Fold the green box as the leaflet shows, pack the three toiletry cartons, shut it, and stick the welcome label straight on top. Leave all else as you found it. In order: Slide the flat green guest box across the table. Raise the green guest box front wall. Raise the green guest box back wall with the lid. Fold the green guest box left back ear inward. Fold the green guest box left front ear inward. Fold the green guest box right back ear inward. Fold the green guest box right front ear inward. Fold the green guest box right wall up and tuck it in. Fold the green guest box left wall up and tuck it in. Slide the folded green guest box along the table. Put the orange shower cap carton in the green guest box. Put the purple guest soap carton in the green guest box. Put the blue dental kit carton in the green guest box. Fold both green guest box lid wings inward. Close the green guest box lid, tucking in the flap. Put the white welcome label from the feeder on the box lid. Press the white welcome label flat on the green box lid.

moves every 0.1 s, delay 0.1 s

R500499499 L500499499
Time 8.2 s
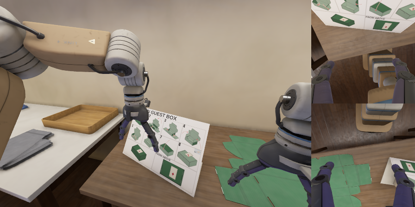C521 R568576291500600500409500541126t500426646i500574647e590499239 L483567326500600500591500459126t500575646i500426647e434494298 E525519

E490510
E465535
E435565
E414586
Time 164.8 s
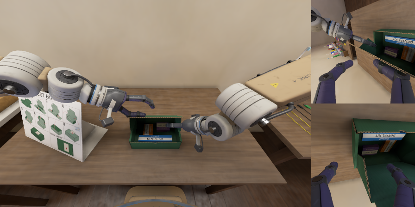C545 R529607318474582552403476490118t500432647i500566647e590521296 L492573312580557517441581505044t500531646i500470647e383529282 E500544

hold
hold
Lt500500499
hold
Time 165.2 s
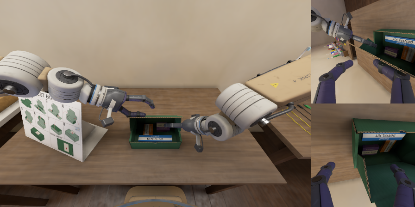C545 R529607318474582552403476490125t500429646i500570647e590521296 L492573312580557517441581505044t500531646i500470647e383529282 E500544

hold
R501497497499499502500
R506488488493497511500
R513479480487495521500
R525481483484496525500
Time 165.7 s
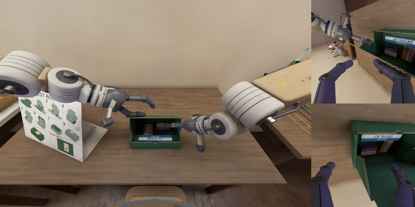C545 R530605316469582548405470490125t500428646i500570647e599522293 L492573312580557517441581505044t500531646i500470647e383529282 E500544

R533488492483499526500 Lt500501501
R530494504481504526500
R523498512480509525500
R516500517480512522500 L499499500
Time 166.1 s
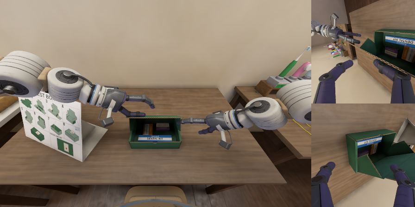C545 R540600312440575528422437501125t500429646i500570647e630536270 L491573312580557517441581505045t500531646i500470647e382529282 E500544

R514501518480513521500
R513502518480513521500
R514502518479513521500
R513502517479513521500
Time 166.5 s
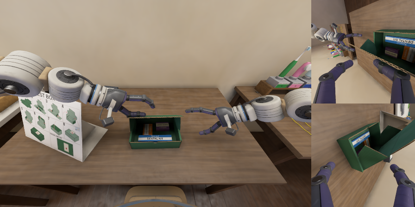C545 R546600320423560521448422534125t500429646i500570647e635542263 L492573313580557517441581505045t500531646i500470647e383529282 E500544

R512503517479513520500 Lt500500499
R507506514477511517500
R501509511474508515500
R497512508472505514500
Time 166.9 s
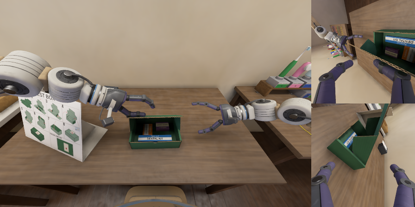C545 R551602327412543519479428566125t500429646i500570647e634548263 L492573312580557517441581505045t500531646i500470647e383529282 E500544

R496513507472504513500
R496514506472504512500
R495514506471504513500 Lt500500501
R495514506471503513500
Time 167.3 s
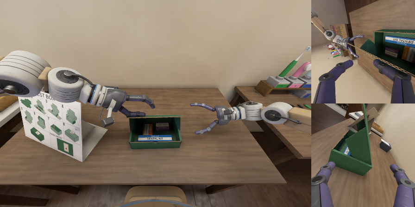C545 R550607330405531509495459591125t500429646i500570647e629556270 L492573312580557517441581505044t500531645i500470647e383529282 E500544

R496514506472503513500
R496514506472504512500
R496513505473504512500
R497507502483502508500
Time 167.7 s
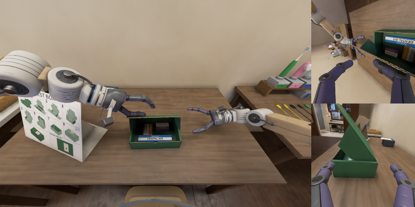C545 R548614333401516503503500600125t500429646i500570647e620568275 L492573312580557517441581505044t500530646i500470647e383529282 E500544

R498502500
hold
Lt500501500
hold
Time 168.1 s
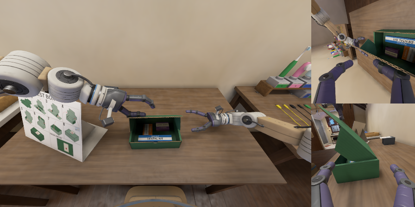C545 R547616334400509503504516599125t500429646i500570647e617572277 L492573312580557517441581505044t500530646i500470647e383529282 E500544

hold
R499497499
hold
hold
R499498499
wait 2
R481508500 L516499499500499500500
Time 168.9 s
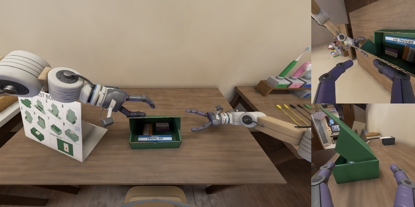C545 R547615334400509503505515599125t500429646i500570647e617572277 L492573312580557517441581505044t500530646i500470647e383529282 E500544

R464517501500499499500 L533499499
R461515501 L542499499500498500500e538494525
R469507499 L542499499t500501499e540493522
R473502496500500500500 L542498497e540494519
